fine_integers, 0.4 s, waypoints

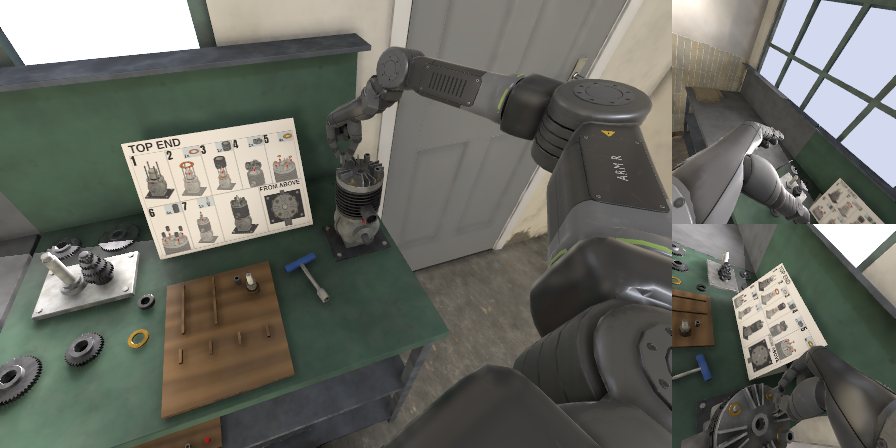R 571 -408 1067, 0 0 -100, 86 50 0, 1, tips 15 37 124, 16 59 125, 7 45 62, -10 43 56, -22 41 51. L 281 351 1432, 71 -55 -43, -63 -78 -3, 96, tips 15 12 123, 21 -106 124, 4 -106 125, -13 -107 122, -28 -104 102. Base. Head -34 45. Camera 58 -45 1473, 58 -39 -71, -55 -83 0
57058,-40821,106654,-15639,-27185,-3,61,1487,3651,12422,1565,5924,12518,676,4500,6223,-972,4260,5562,-2170,4133,5103,28119,35092,143187,22707,-8242,14428,9600,1501,1197,12309,2111,-10565,12424,400,-10619,12530,-1256,-10690,12154,-2816,-10436,10223,0,0,0,-5873,7909

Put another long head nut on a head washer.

57047,-40880,105820,-15840,-27081,38,0,1604,4952,11943,1771,4650,12101,672,4500,6211,-982,4280,5526,-2134,4133,5109,28135,35065,143191,22724,-8231,14428,9600,1499,1194,12310,2112,-10562,12425,400,-10616,12531,-1257,-10691,12154,-2816,-10435,10224,-6,-6,6,-5862,7905
